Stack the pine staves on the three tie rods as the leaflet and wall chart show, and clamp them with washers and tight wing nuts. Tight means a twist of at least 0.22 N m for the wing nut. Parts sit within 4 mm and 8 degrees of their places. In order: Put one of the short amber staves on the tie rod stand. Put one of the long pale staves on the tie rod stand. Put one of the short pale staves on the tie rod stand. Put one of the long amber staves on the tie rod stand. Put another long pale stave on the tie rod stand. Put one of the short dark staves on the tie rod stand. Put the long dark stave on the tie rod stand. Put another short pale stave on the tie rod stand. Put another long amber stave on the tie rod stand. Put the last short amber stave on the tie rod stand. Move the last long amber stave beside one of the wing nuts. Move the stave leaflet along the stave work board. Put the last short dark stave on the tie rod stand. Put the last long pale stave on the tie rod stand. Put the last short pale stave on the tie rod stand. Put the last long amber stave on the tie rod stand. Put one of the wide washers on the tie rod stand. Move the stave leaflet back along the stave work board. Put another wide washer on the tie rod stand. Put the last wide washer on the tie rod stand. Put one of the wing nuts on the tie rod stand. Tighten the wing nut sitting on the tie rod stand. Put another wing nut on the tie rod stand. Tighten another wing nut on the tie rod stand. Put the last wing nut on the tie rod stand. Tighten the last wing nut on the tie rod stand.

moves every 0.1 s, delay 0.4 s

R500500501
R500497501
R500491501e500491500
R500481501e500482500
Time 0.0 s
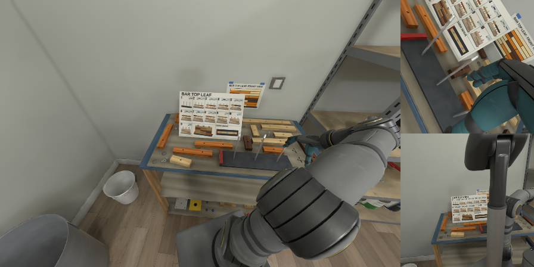C541 R592600330500600500470500595081t513490603i518589604m503589605e535551266 E483541

R500472501e500474500
R500467501e500472500
R500469501e500472500
R500471501e500472500
R499474501e500472500
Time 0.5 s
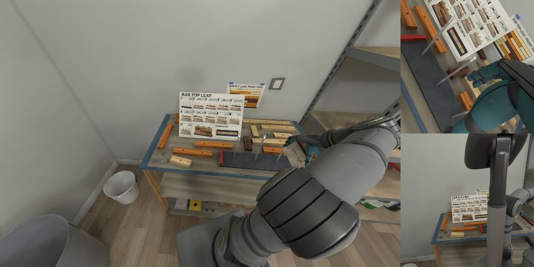C541 R592599330500600500470500595081t513490603i518589604m503589605e536549266 E483541

R500480501e500473500
R500488501
hold
hold
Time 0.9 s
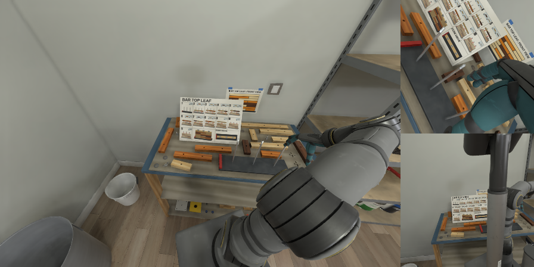C541 R592598330500600500470500595081t513490603i518589604m503589605e536551266 E483541

hold
E503501
E520506
E546515
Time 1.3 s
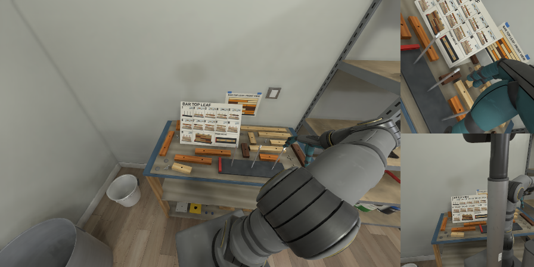C541 R592600330500600500470500595081t513490603i518589604m503589605e536551266 E483541

E567521
E568522
E548515
hold
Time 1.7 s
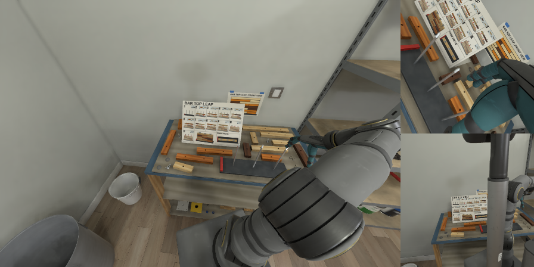C542 R595600327500600500473500596081t513490603i518589604m503589605e537550265 E485542

hold
hold
hold
hold
